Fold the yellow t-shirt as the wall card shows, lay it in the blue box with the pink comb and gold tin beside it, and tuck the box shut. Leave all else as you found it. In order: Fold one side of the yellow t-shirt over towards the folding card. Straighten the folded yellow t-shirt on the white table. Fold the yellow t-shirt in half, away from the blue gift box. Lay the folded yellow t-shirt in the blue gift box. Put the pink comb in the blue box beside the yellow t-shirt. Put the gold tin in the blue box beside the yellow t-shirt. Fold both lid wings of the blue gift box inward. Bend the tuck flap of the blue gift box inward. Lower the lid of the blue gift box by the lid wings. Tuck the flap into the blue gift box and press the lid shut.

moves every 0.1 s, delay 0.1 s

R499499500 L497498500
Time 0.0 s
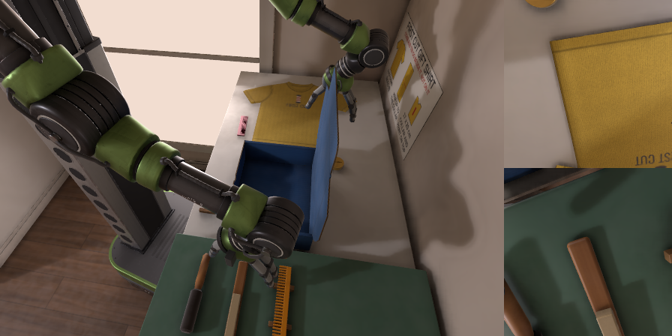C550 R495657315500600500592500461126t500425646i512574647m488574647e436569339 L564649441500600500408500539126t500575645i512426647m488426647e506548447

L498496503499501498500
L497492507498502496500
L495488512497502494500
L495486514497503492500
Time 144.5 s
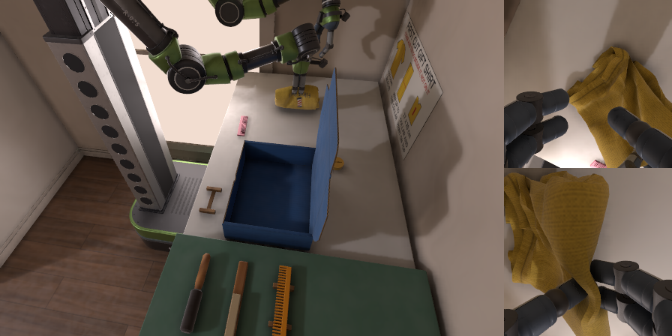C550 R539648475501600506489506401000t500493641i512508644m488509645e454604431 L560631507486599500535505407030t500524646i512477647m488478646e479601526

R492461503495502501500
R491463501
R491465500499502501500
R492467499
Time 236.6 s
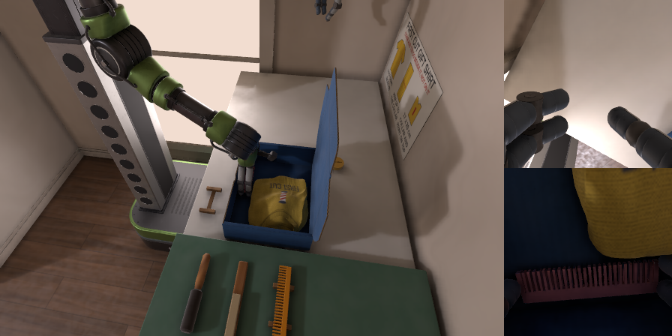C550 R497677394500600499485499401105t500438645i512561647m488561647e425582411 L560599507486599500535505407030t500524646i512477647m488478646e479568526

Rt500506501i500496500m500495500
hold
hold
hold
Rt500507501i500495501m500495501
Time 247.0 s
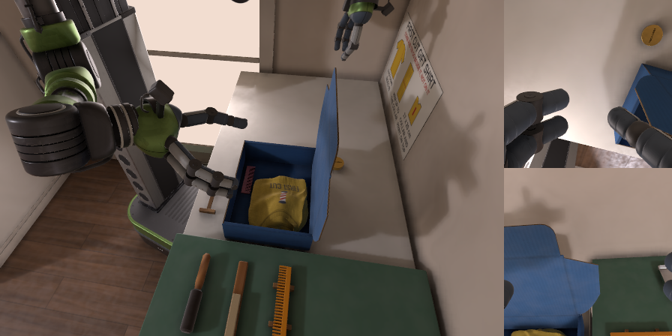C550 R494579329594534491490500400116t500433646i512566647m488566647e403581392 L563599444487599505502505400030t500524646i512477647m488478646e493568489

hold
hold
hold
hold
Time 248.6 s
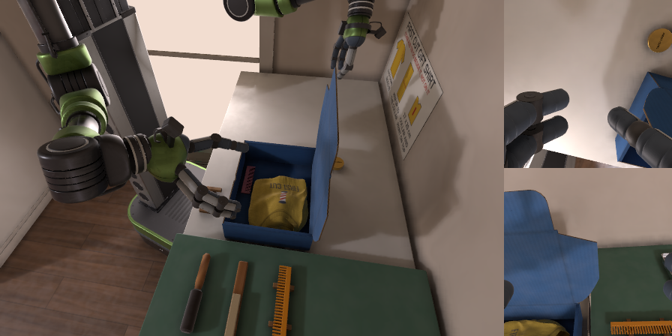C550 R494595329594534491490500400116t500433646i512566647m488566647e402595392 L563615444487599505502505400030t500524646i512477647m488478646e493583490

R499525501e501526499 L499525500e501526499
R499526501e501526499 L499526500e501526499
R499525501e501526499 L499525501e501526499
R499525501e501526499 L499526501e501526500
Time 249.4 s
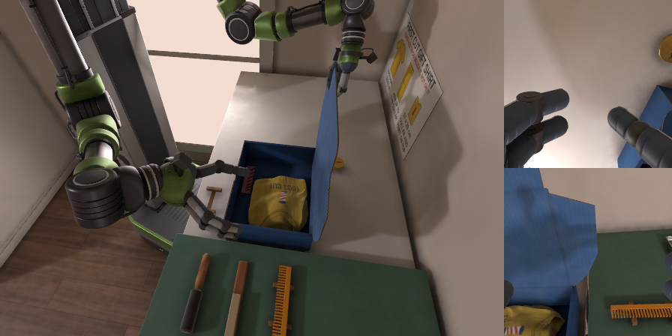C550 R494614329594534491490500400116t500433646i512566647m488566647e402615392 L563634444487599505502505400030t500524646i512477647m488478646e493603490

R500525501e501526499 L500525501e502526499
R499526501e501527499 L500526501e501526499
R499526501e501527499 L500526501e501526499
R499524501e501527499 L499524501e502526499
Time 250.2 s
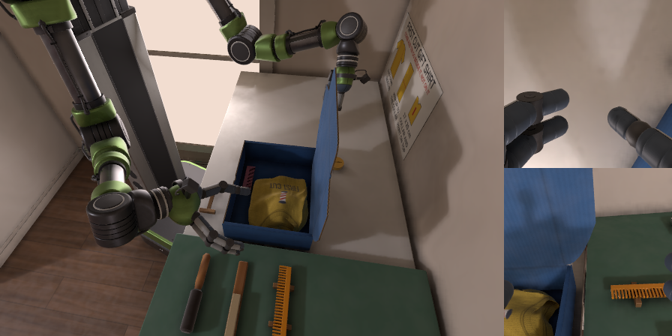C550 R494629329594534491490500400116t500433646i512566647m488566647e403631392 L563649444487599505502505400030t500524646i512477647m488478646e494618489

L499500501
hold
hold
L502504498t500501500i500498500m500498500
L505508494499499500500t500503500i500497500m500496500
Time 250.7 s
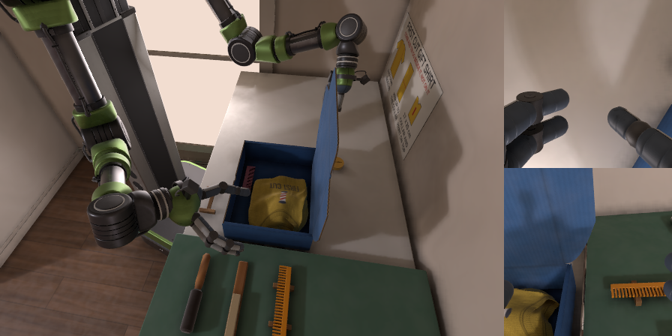C550 R494629329594534491490500400116t500433646i512566647m488566647e403631392 L563649444487599505502505400030t500524646i512477647m488477646e494618489

L508511490i500497500
L510513487498498501500t500504500i500496500m500496500
L510514485t500503500
L510515484498498501500t500504500i500496500m500497500
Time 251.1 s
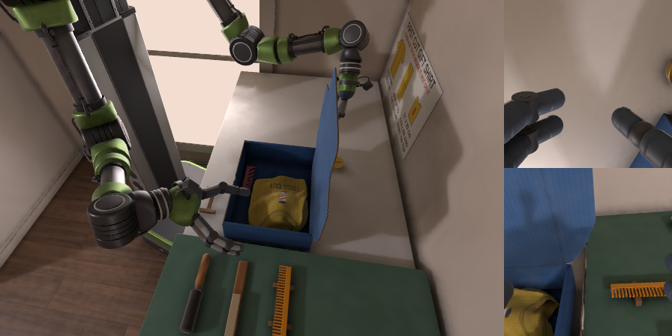C550 R494629329594534491490500400116t500433646i512566647m488566647e403631392 L566653440486599503503504400038t500528646i512473647m488473646e495617488

L509516482498498500500t500503500i500497500m500497500
L508515481498497500500t500504500i500496500m500496500
L506515480498498500500t500504500i500496500m500496500
L505515479498498501500m500496500
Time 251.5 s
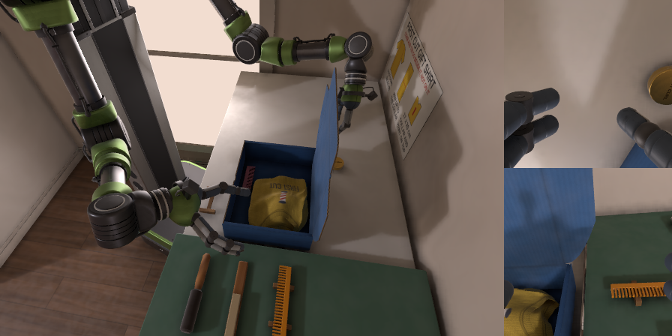C550 R494629329594534491490500400116t500433646i512566647m488566647e403631392 L570659433485599501506502400047t500533646i512469647m488469647e499614485

L504514478t500504500i500496500m500496500
L502513478499499500500t500504500i500496500m500496500
L500513477t500505500i500495500m500495500
L498512477
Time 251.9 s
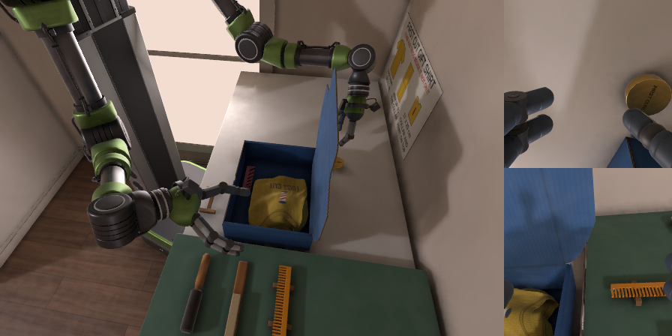C550 R494629329594534491490500400116t500433646i512566647m488566647e403631392 L571663426484599499507501400054t500536646i512465647m488465646e501612482

L497511477t500504500i500496500m500496500
L497509477t500504500i500496500m500496500
L496508477i500496500m500496500
L495508479t500503500i500496500m500496500
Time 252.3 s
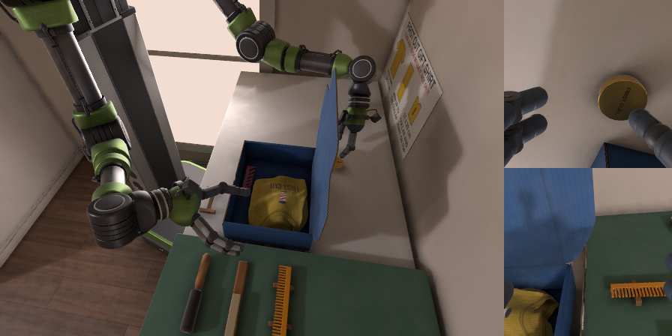C550 R494629329594534491490500400116t500433646i512566647m488566647e403631392 L571667417484599499507501400065t500542646i512460647m488460646e502608477

L494506480
L495505484t500502500
L496503489
hold
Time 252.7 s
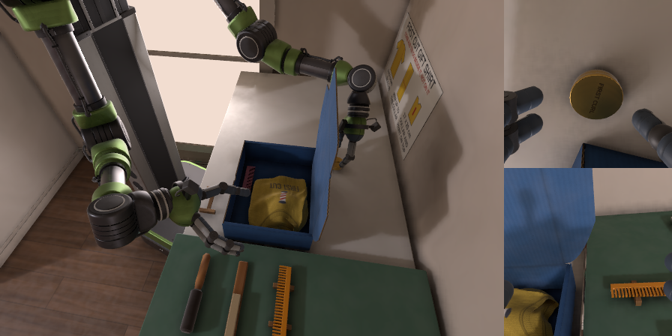C550 R494629329594534491490500400116t500433646i512566647m488566647e403631392 L569670411484599499507501400069t500544646i512458647m488457646e503606474

hold
L499499501
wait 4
L500499502
hold
hold
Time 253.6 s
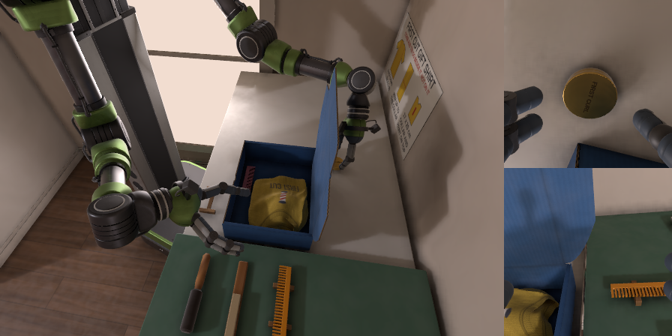C550 R494629329594534491490500400116t500433646i512566647m488566647e403631392 L569670411484599499507500400070t500544646i512458647m488457646e503606474

hold
L499504501
L499510500
L499514499
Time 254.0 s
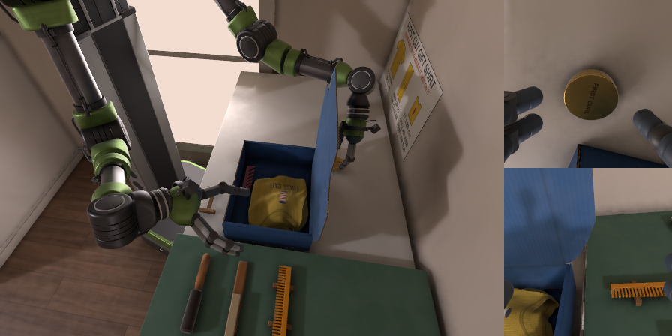C550 R494629329594534491490500400116t500433646i512566647m488566647e403631392 L569671411484599499507500400070t500544646i512458647m488457646e503606474

L499515499
L499512500
L499508501
L499505501
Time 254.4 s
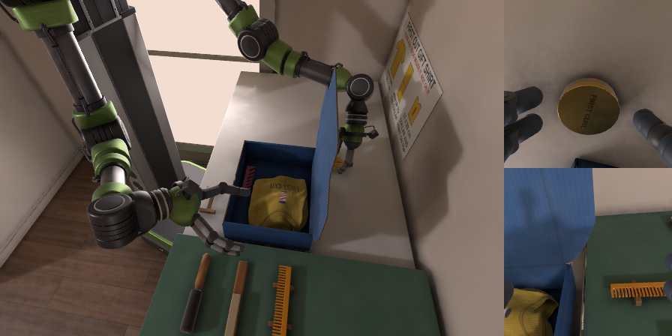C550 R494629329594534491490500400116t500433646i512566647m488566647e403631392 L569675410484599499507500400070t500544646i512458647m488457646e504605473

L499504501
hold
hold
hold
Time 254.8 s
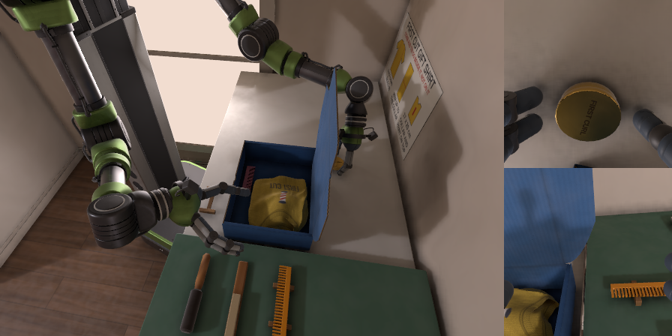C550 R494629329594534491490500400116t500433646i512566647m488566647e403631392 L569677410484599499507500400070t500544646i512457647m488457646e504605473

L499500501i500499500
hold
hold
L499500501
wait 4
L499500501
hold
hold
L499499501m500501500
L499498501t500496500i500503500m500503500
Lt500492499i500506500m500506500
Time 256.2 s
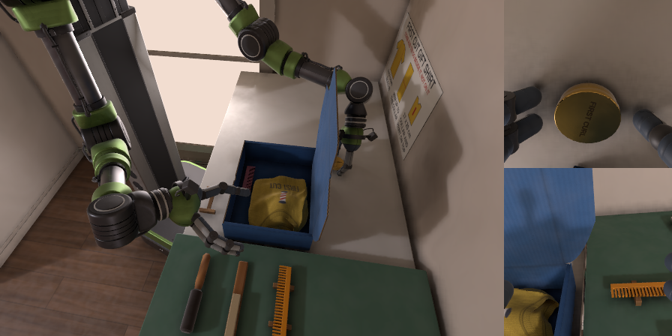C550 R494629329594534491490500400116t500433646i512566647m488566647e403631392 L569677410485599499507501400070t500544646i512457647m488458646e504604473

Lt500487498i500511499m500510499
Lt500486498i500512499m500512499
Lt500496500i500505500m500505500
Lt500497502i500509501m500505501
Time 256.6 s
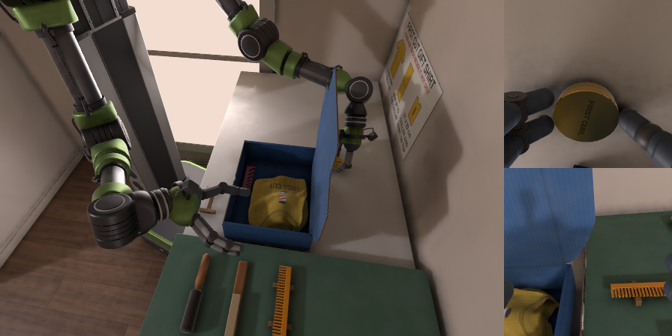C550 R494629329594534491490500400116t500433646i512566647m488566647e403631392 L569677410484599499507500400045t500530644i512468646m488468646e504605473

Lt500502502i500504501m500499501
Li500500501m500500501
Lt500494498i500502499m500503499
Lt500489497i500506498m500508498
Lt500487496i500510497m500510497
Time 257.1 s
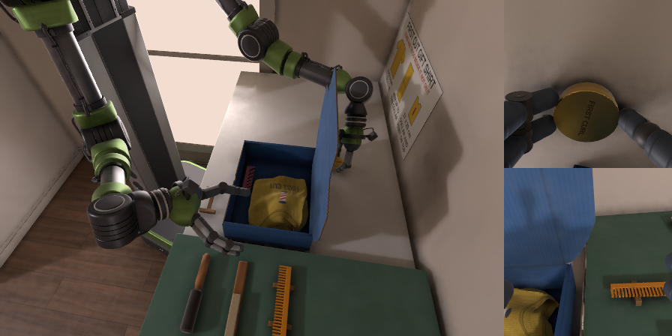C550 R494629329594534491490500400116t500433646i512566647m488566647e403631392 L569677410484599499507500400044t500530645i512470647m488469647e504605473

Lm500509498
Lt500488497i500511498m500510498
hold
hold
L500497501
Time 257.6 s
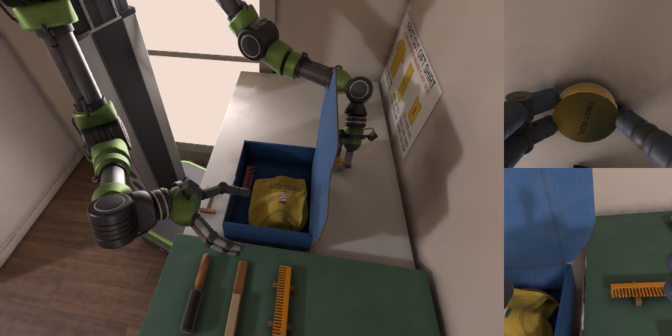C550 R494629329594534491490500400116t500433646i512566647m488566647e403631392 L569677410484599499507500400042t500529645i512470646m488470646e504605473

L500495502
L500493501
L499493501
L499493501
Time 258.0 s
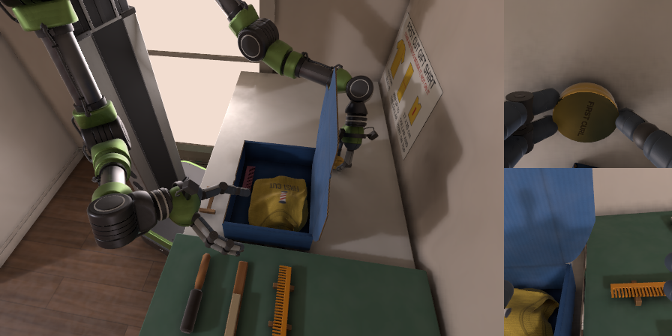C550 R494629329594534491490500400116t500433646i512566647m488566647e403631392 L569676410485599499507500400042t500529645i512470646m488470646e504605473

L498493501
hold
L499497501
hold
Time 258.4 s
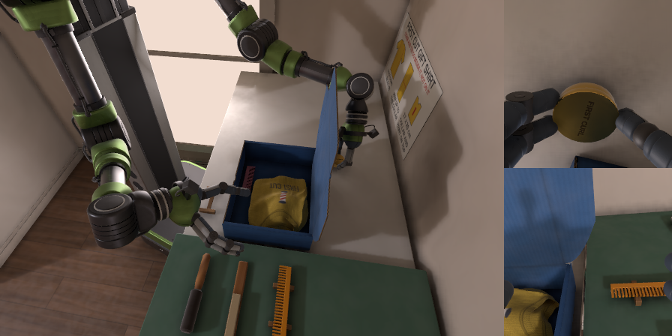C550 R494629329594534491490500400116t500433646i512566647m488566647e403631392 L569674410485599499507500400042t500529645i512470646m488470646e503605473

hold
R499497501 L499497501
R499491501e501492499 L499491501e502490499
R499482501e501483499 L499482501e502481499
R500473501e501475498 L499473501e502474499
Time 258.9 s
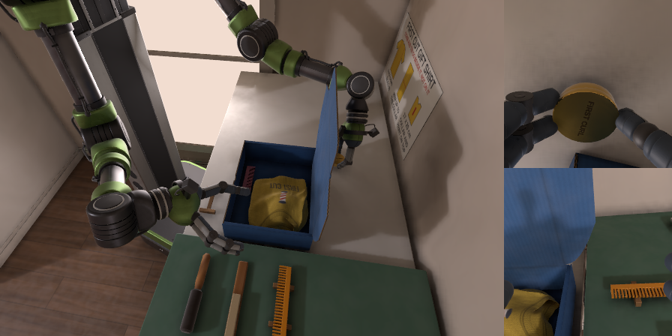C550 R494628329594534491490500400116t500433646i512566647m488566647e403631392 L569673410484599499507500400042t500529645i512470646m488470646e503605473

R499467501e502473497 L499467501e501472500
R499468501e501473498 L499468502e501472500
R499470501e501473498 L499470501e502472499
R500473501e501473499 L499473501e502471499
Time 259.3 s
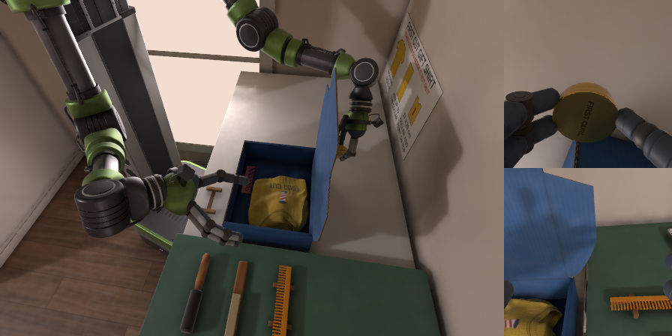C550 R494618329594534491490500400116t500433646i512566647m488566647e403622391 L569662410485599499507500400042t500529645i512470646m488470646e503597473

R500473501e501473499 L499473501e502471499
R500474501e501473499 L499474501e502471499
R499479501e500473500 L499478501e503470499
R499487501e500481500 L499486501e503477498
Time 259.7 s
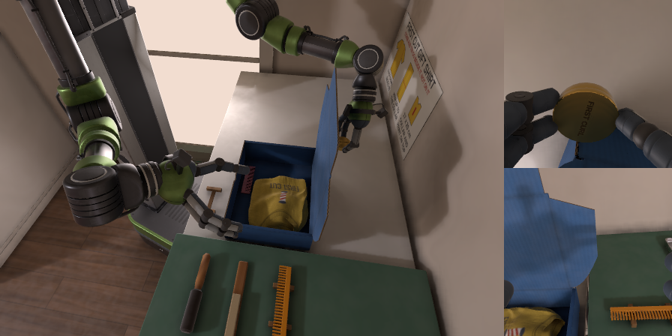C550 R494609329594534491490500400116t500433646i512566647m488566647e403613391 L569654410485599499507500400042t500529645i512470646m488470646e503588473

hold
hold
L500499501
hold
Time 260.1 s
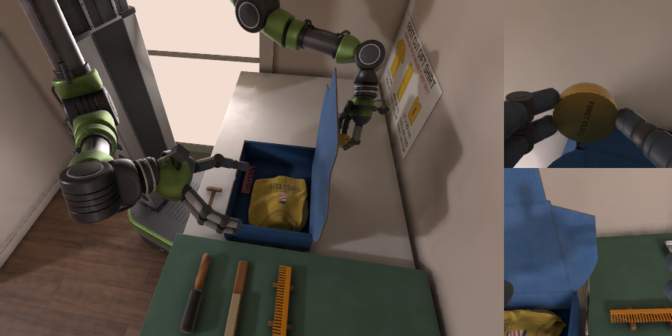C550 R494607329594534491490500400116t500433646i512566647m488566647e403608392 L569651410484599499507500400042t500529645i512470646m488470646e503583473

hold
hold
L501499509
L503499517500501499500
L504499524500501498500
